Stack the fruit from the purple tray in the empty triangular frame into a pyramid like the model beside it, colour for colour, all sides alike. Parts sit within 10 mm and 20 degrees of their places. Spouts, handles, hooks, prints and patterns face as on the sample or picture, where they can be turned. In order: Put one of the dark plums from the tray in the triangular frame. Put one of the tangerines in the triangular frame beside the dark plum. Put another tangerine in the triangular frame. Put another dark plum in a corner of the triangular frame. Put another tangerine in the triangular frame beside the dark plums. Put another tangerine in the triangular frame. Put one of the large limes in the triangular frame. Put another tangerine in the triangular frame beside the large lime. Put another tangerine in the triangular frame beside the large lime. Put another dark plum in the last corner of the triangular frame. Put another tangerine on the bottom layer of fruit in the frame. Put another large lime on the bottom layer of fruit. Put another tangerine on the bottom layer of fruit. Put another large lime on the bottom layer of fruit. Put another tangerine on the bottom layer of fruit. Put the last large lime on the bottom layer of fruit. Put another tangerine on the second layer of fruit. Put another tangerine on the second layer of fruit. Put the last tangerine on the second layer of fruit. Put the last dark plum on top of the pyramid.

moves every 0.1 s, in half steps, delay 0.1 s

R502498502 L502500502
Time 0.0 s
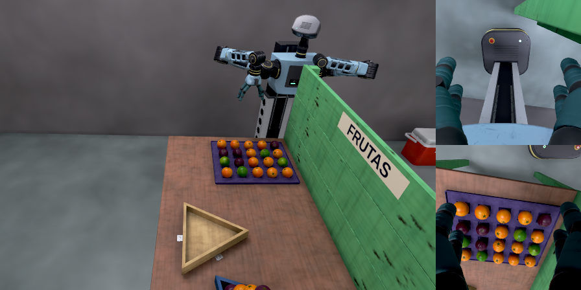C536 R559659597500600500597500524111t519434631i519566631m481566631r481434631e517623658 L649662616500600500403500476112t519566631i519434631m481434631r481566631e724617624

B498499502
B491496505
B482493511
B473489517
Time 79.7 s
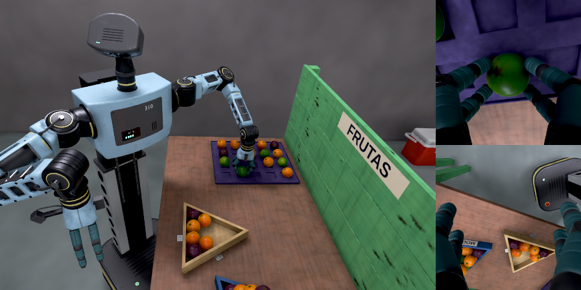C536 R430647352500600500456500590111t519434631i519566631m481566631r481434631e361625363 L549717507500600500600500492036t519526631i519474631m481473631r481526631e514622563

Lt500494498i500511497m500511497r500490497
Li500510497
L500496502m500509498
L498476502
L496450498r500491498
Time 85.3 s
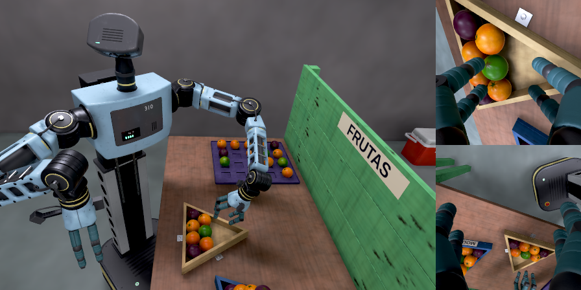C536 R430647352500600500456500590111t519434631i519566631m481566631r481434631e361625363 L526699423456590502590543503052t519534631i519466631m481466631r481534631e541624494

L595484601520466480500
L593490601518464478500
L591494603518464478500
L591496603516464477500
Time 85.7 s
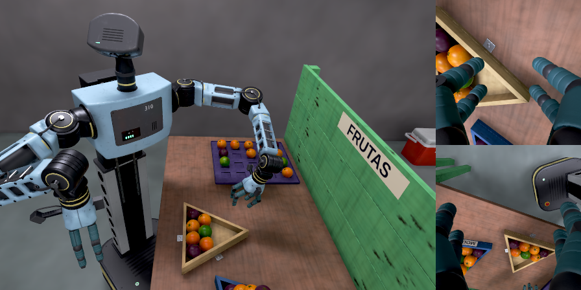C536 R430647352500600500456500590111t519434631i519566631m481566631r481434631e361625363 L545697443469595504591528530052t519534631i519466631m481465631r481535631e542620509

L591498603516464479500e496484568
L591498603514462477500e490488563
L591498603514462477500e486490563
L591496605512462477500e486496559
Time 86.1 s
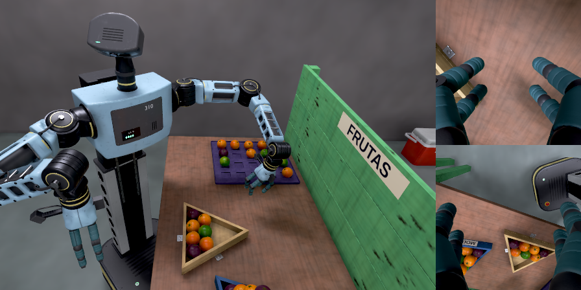C536 R430647352500600500456500590111t519434631i519566631m481566631r481434631e361624363 L562697461481598505584514552052t519534631i519466631m481465631r481535631e541617522

L591496603510462477500e485498555
L591496603510462477500e485500549
L591496603508462477500e484502545
L591496603506460476500e484502541
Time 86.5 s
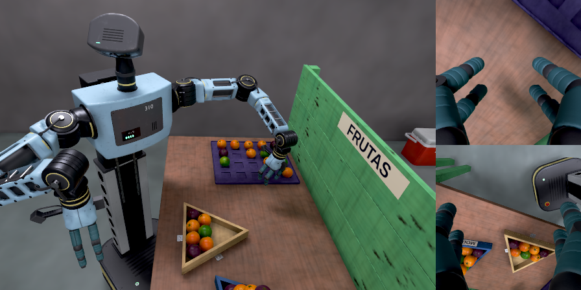C536 R430647352500600500456500590111t519434631i519566631m481566631r481434631e361625363 L576696476491599507572502569052t519534631i519466631m481465631r481535631e538617532

L591498603506460474500
L591502605504460474500
L591506603504462476500
L589514603502466478500
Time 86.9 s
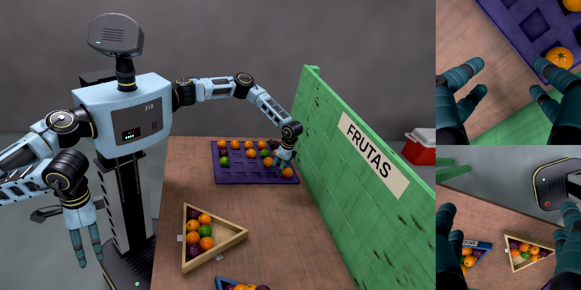C536 R430647352500600500456500590111t519434631i519566631m481566631r481434631e361625363 L592696495503600508553492584052t519534631i519466631m481465631r481535631e535618538

L584528594502474482500
L575544583501484488500
L551552557
L527552531
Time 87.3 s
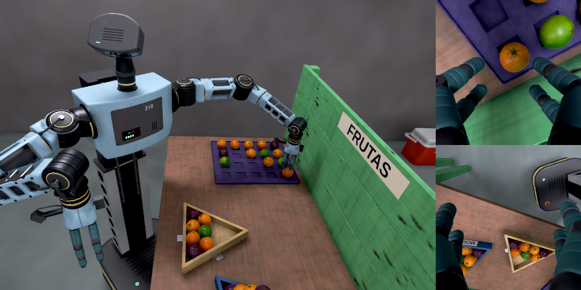C536 R430647352500600500456500590111t519434631i519566631m481566631r481434631e361625363 L606703509508599509542488590052t519534631i519466631m481465631r481535631e537620535

L509536513502500496500
hold
hold
hold
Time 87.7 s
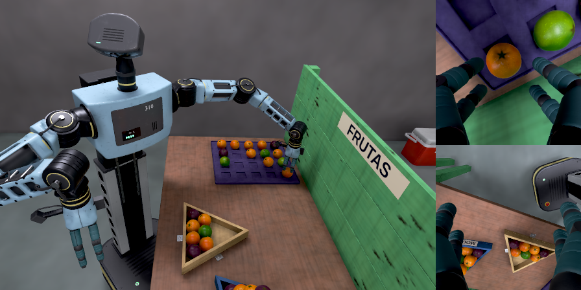C536 R430647352500600500456500590111t519434631i519566631m481566631r481434631e361625363 L607708511510599510541487590052t519534631i519466631m481465631r481535631e537622533

hold
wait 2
L496498498
L494498497
hold
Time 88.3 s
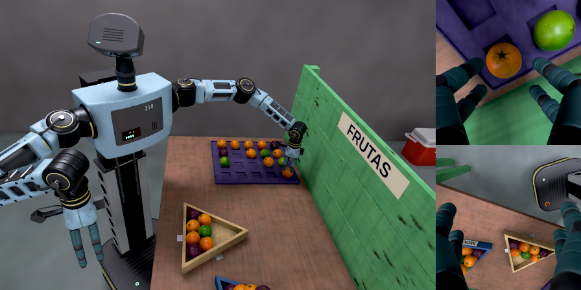C536 R430647352500600500456500590111t519434631i519566631m481566631r481434631e361625363 L607708510510599510541487590052t519534631i519466631m481465631r481535631e537622533

hold
hold
L498514502
L498528502498498500500t499497500i500504500m500504500r500496500
L498540500i500505500m500505500r500495500
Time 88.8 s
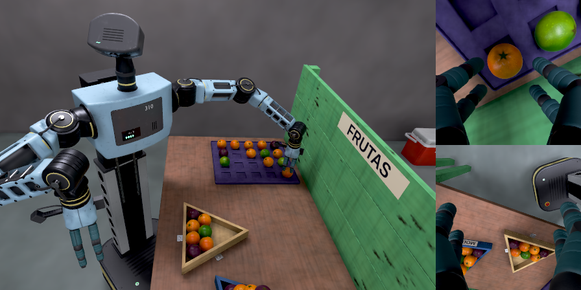C536 R430647352500600500456500590111t519434631i519566631m481566631r481434631e361625363 L607709510510599510541487590052t519534631i519466631m481465631r481535631e538623532

L498542500t500497500i500503500m500503500r500497500
L498538502t500496500i500504500m500505500r500495500
L498528502t500499500i500500501m500501500r500499500
L498516502
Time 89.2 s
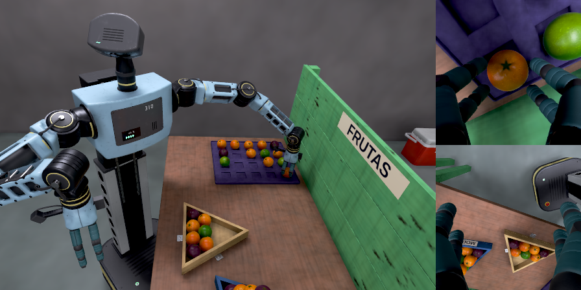C536 R430647352500600500456500590111t519434631i519566631m481566631r481434631e361625363 L607717511510599510541487590043t519530631i519470631m481471631r481529631e538626529

Li500499500m500499500r500501500
hold
Lt500495500i500506500m500505500r500495500
Li500505500r500495500
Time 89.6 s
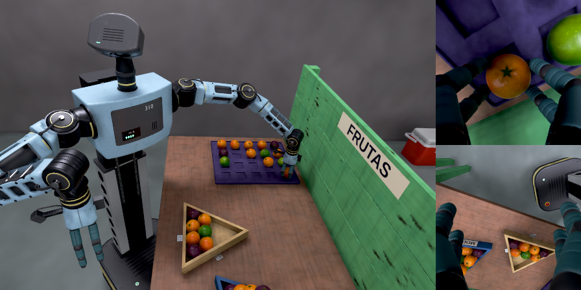C536 R430647352500600500456500590111t519434631i519566631m481566631r481434631e361625363 L607718510510599509541487590044t518530631i519469631m481470631r481530631e538626529

Lt500495500i500505500m500505500r500495500
Lt500499500i500502500m500502500r500499500
Lt500496498i500507498m500507498r500494498
Lt500493498i500511497m500511497r500489497
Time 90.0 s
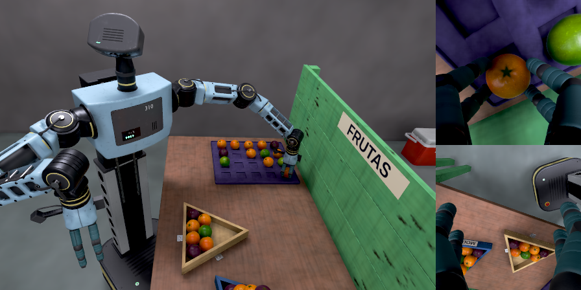C536 R430647352500600500456500590111t519434631i519566631m481566631r481434631e361625363 L607718510510599509541487590038t518527631i519473631m481473631r481527631e538626529

L498494500
L498474500r500491498
L496450498
L483424484500502502500
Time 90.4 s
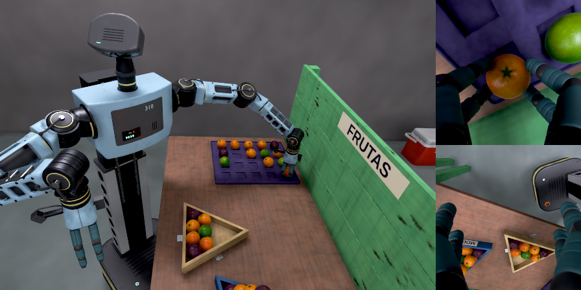C536 R430647352500600500456500590111t519434631i519566631m481566631r481434631e361625363 L607714510510599510541487590035t519526631i519474631m481474631r481526631e538625530

L469408469500502504500r500491498
Re502502498 L449414445495504508500e487468533
L435430426493506511500
L422454412493510515500
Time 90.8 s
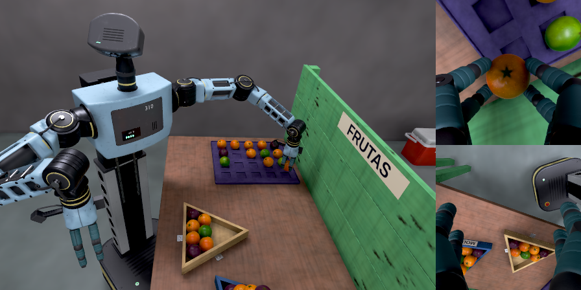C536 R430647352500600500456500590111t519434631i519566631m481566631r481434631e361625363 L600700502507600507543491590035t519526631i519474631m481474631r481526631e535619537

L416468406490512517500
L415482404490512519500
L415488404488512519500
L413494403488510519500
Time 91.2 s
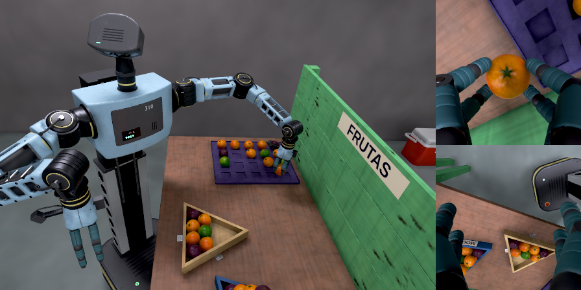C536 R430647352500600500456500590111t519434631i519566631m481566631r481434631e361625363 L584696483496600501551501586035t519526631i519474631m481474631r481526631e536618537

L413496403488510519500
Re500500500 L413498401488512519500e516492463
L413496401486512519500
L413496401486512517500
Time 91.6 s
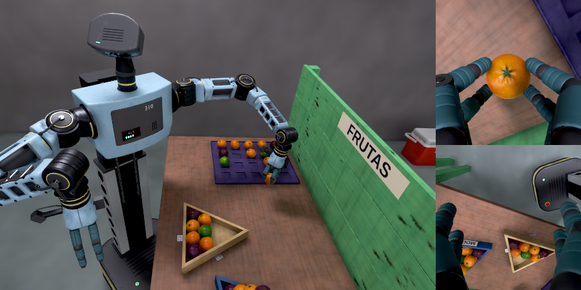C536 R430647352500600500456500590111t519434631i519566631m481566631r481434631e361625363 L570696468487599495555511583035t519526631i519474631m481474631r481526631e538617531

L413498403486510517500
L413498401486510517500
L413498403486510519500
L413498401484512517500e514502441
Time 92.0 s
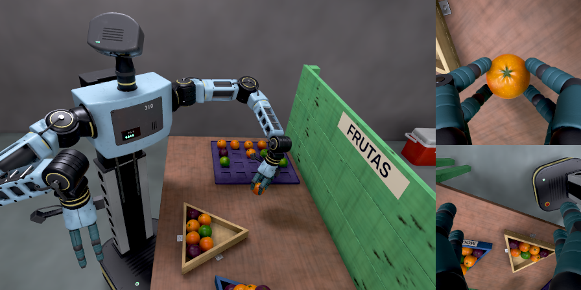C536 R430647352500600500456500590111t519434631i519566631m481566631r481434631e361625363 L554695448475596488559524577035t519526631i519474631m481474631r481526631e540618523

L413498403484512517500e514502437
L413498401484510517500
L413498403484510517500
L413502403484510517500
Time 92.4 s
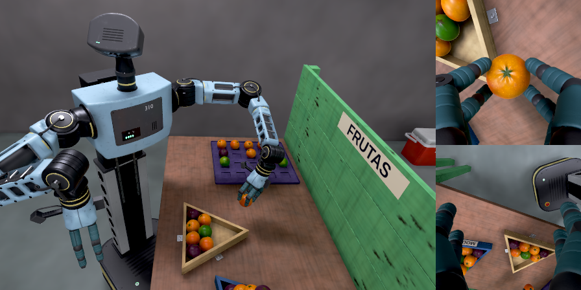C536 R430647352500600500456500590111t519434631i519566631m481566631r481434631e361625363 L540695433467593483561535571035t519526631i519474631m481474631r481526631e542618513

L413506403485510515500
L415516404485508515500
L416528408487506513500
L429552421491504509500
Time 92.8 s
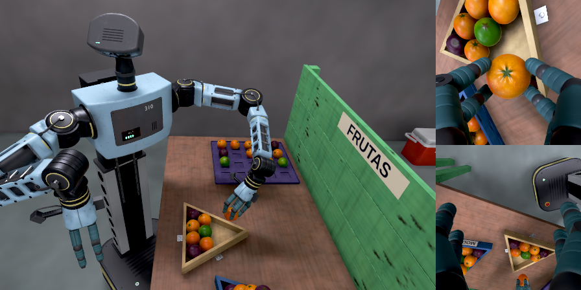C536 R430647352500600500456500590111t519434631i519566631m481566631r481434631e361625363 L526697415458588478561546564035t519526631i519474631m481474631r481526631e542623499

L444572438
L465580465496502502500
L483576484
L494560497
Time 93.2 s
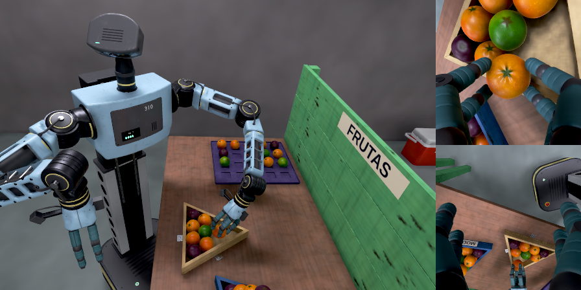C536 R430648352500600500456500590111t519434631i519566631m481566631r481434631e361625363 L518712407455587477562548562035t519526631i519474631m481474631r481526631e539630489

L498542502
L498522502
hold
hold
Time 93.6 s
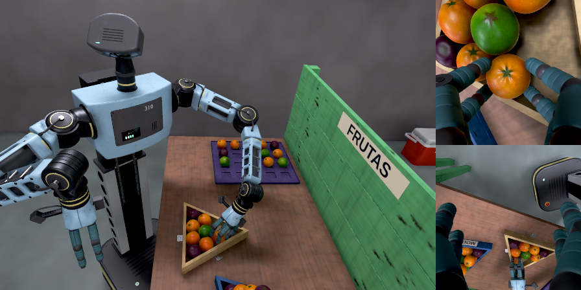C536 R430647352500600500456500590111t519434631i519566631m481566631r481434631e361625363 L518716407456586476561548562035t519526631i519474631m481474631r481526631e538633488

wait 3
L502498504
hold
hold
L500498504
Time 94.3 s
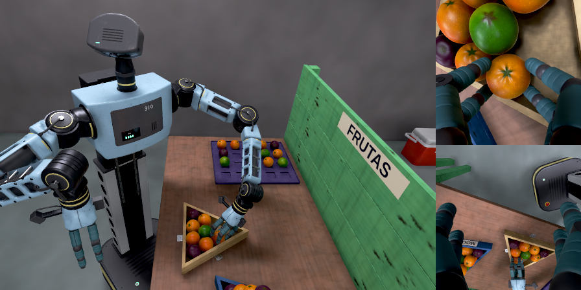C536 R430647352500600500456500590111t519434631i519566631m481566631r481434631e361625363 L518716407456586476561548562035t519526631i519474631m481474631r481526631e538633488

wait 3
Lt500497499i500504499m500505499r500495499
Lt500501500i500501500m500501500r500501500
Lt500502500i500498500m500498500r500502500
Lt500503500i500497500m500497500r500503500
hold
Lt500501500
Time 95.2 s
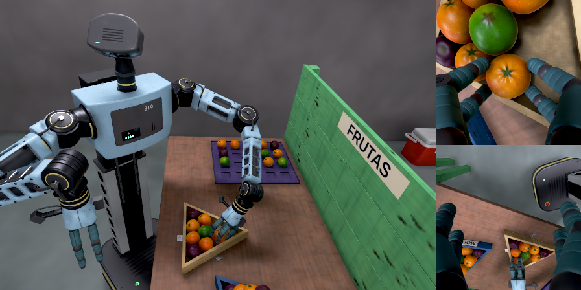C536 R430647352500600500456500590111t519434631i519566631m481566631r481434631e361625363 L518716407456586476561548562041t519529631i519472631m481471631r481529631e538633489

L504490504i500499500
L513472509t500501500i500499500m500499500
L528448523
L544430540500502498500
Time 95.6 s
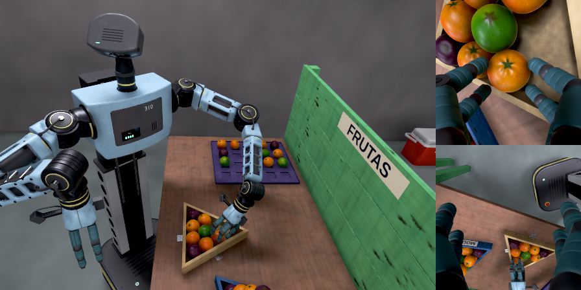C536 R430648352500600500456500590111t519434631i519566631m481566631r481434631e361625363 L522710409456587476561548562043t519530631i519471631m481470631r481530631e539631491

L556426564499506494500t500505500i500495500m500495500r500505500
L564436586499510490500e517454576
Re504498498 L564452605499514486500
L564468614501518484500
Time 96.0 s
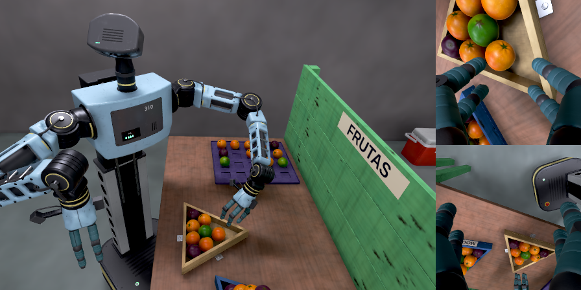C536 R430647352500600500456500590111t519434631i519566631m481566631r481434631e361625363 L533700424461589478568544558052t519535631i519466631m481466631r481534631e542623505

L563478618502520482500
L561488622502520482500
L561492624502520482500
L558496626504520482500
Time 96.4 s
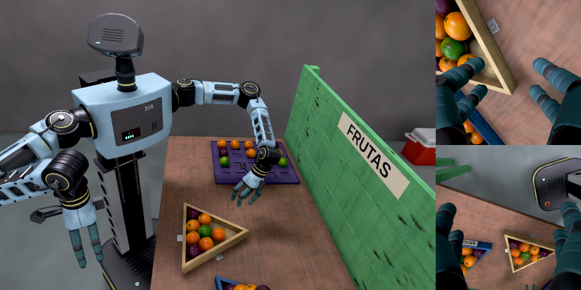C536 R430647352500600500456500590111t519434631i519566631m481566631r481434631e361625363 L544697446469593482579536549052t519535631i519466631m481466631r481534631e541620522

L559496624504520480500
L559496624504520480500
L559496624504522482500
L559496624506522482500
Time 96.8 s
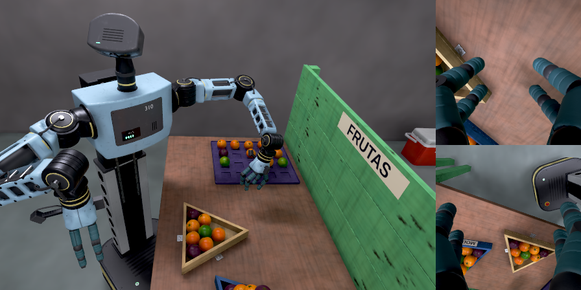C536 R430647352500600500456500590111t519434631i519566631m481566631r481434631e361625363 L554697465476596486587527541052t519535631i519466631m481466631r481534631e535620538

L559496624506522482500
L559496624506520482500
L558496626506520482500
L558496626508520483500
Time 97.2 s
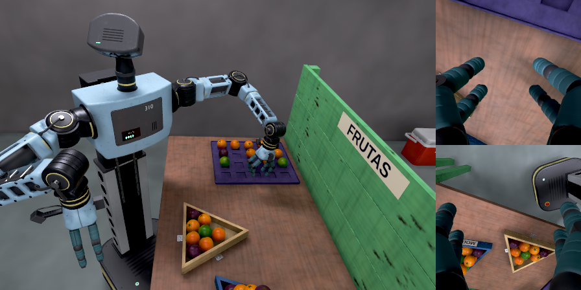C536 R430647352500600500456500590111t519434631i519566631m481566631r481434631e361625363 L564696486485598491594517530052t519535631i519466631m481466631r481534631e528620550

L559498624508522483500
L559500624508522483500
L559504624507520485500e467506531
L559508624507520485500e474506524
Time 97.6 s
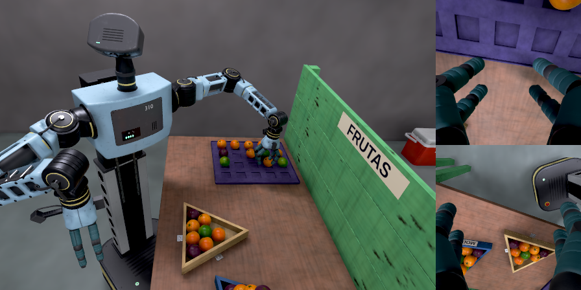C536 R430647352500600500456500590111t519434631i519566631m481566631r481434631e361625363 L576696511495600496598506517052t519535631i519466631m481466631r481534631e521620557

L555520620507516487500e480508516
L552536611507512491500e496504504
L540548586
L523554552
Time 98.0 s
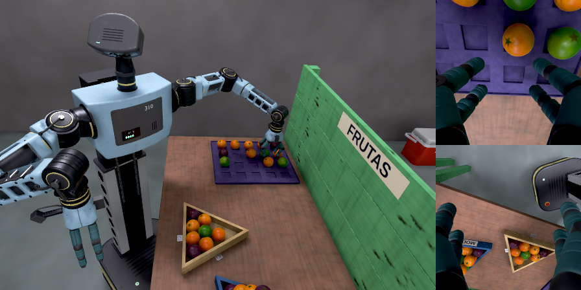C536 R430647352500600500456500590111t519434631i519566631m481566631r481434631e361625363 L585703529499600499599501510052t519535631i519466631m481466631r481534631e519621558

L510544525
hold
L500508504
L498500502
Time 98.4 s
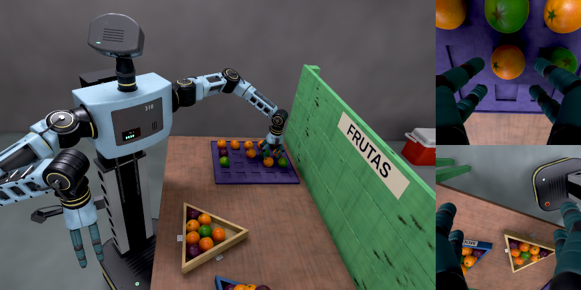C536 R430647352500600500456500590111t519434631i519566631m481566631r481434631e361625363 L586708530499600500600501510052t519535631i519466631m481466631r481534631e521621557

hold
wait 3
L496498498
hold
hold
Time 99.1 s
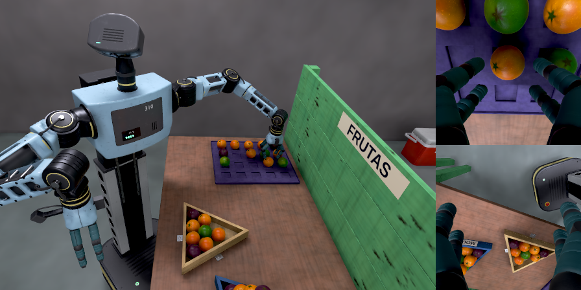C536 R430647352500600500456500590111t519434631i519566631m481566631r481434631e361625363 L586708530500600500600500510052t519535631i519466631m481466631r481534631e521621557

hold
L498514500500502498500
L498528500t500496500i500503500m500503500r500496500
L496540500i500505500m500505500r500495500
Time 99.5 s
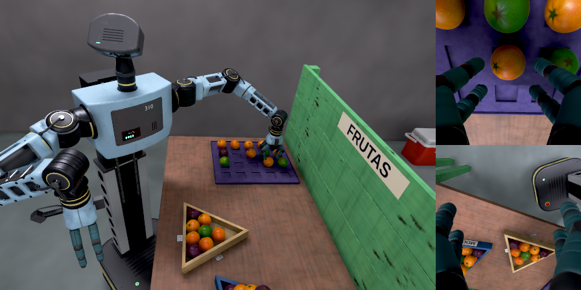C536 R430647352500600500456500590111t519434631i519566631m481566631r481434631e361625363 L586710530500600500600500509051t519534631i519466631m481466631r481534631e522621556

L498540502i500503500m500503500r500497500
L498534500t500497500i500505500m500505500r500495500
L498526502t500499500i500500501m500501500r500500501
L496516500i500499500r500501500
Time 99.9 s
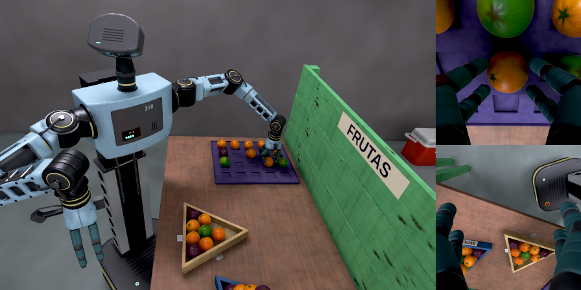C536 R430647352500600500456500590111t519434631i519566631m481566631r481434631e361625363 L586716530500600500600500509043t519530631i519471631m481471631r481529631e524622554

Lt500501500m500499500
Li500499500m500499500r500501500
Lt500495500i500505500m500505500r500495500
Lt500495500m500505500r500495500
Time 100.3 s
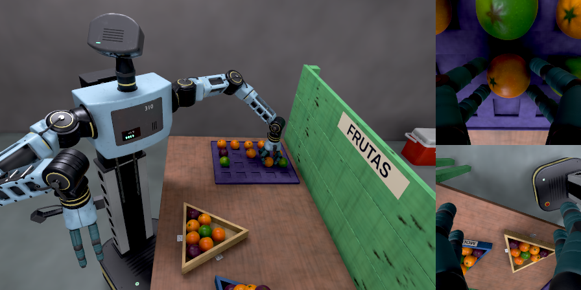C536 R430647352500600500456500590111t519434631i519566631m481566631r481434631e361625363 L586718530500600500600500509043t519530631i519470631m481471631r481530631e524622553

Li500505500r500495500
Lt500501500i500501500m500499500r500495500
Lt500499500i500502500m500502500r500498500
Lt500495499i500508498m500508498r500494498
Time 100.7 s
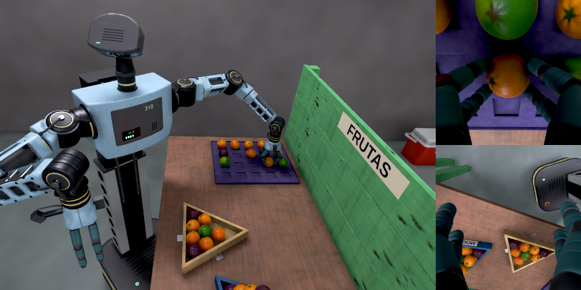C536 R430647352500600500456500590111t519434631i519566631m481566631r481434631e361625363 L586717530500600500600500509038t519527631i519473631m481473631r481526631e524622553

L498494500r500493498
L498474500
L496448498m500506499
L484420480500502500500
L470406459498504502500m500507499r500493499
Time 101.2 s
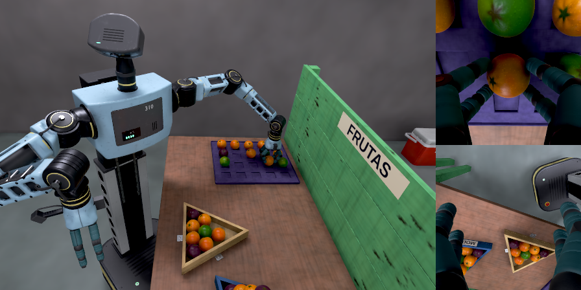C536 R430647352500600500456500590111t519434631i519566631m481566631r481434631e361625363 L585710529501600500600500509036t519526631i519474631m481474631r481526631e521621557

L452414429496510504500t500495499i500508498m500508498r500492498e472502523
L440432410494514503500t500494499i500509498m500509498r500491498e485502515
L432456395493518505500i500510498r500490498e494506503
L426474389491518505500
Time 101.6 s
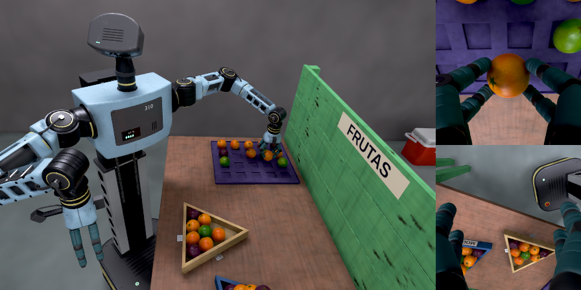C536 R430647352500600500456500590111t519434631i519566631m481566631r481434631e361625363 L577698517500600497600501503036t519526631i519474631m481474631r481525631e517621560

L424484384491518505500m500509498
L423492384489518505500
L423496384489520505500
L422498386489520505500
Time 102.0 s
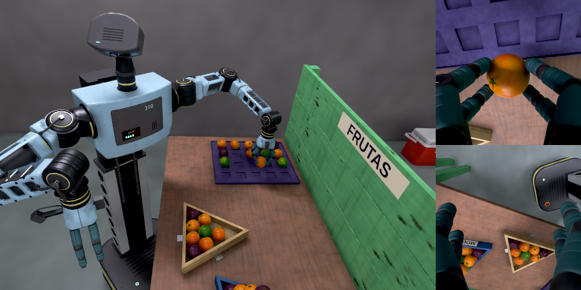C536 R430647352500600500456500590111t519434631i519566631m481566631r481434631e361624363 L565695497497600493600503492035t519526631i519474631m481474631r481525631e520621557

L422498386489520505500
L423496384489518505500
L423496384489518505500
L423498384489518505500
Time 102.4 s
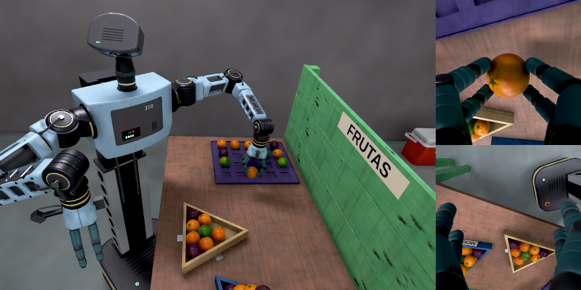C536 R430647352500600500456500590111t519434631i519566631m481566631r481434631e361624363 L550695474493599488598504479035t519526631i519474631m481474631r481525631e528620549

L422498386490520503500
L422498390488520503500
L422498390488520503500e544492418
L422498392488518503500e541490407
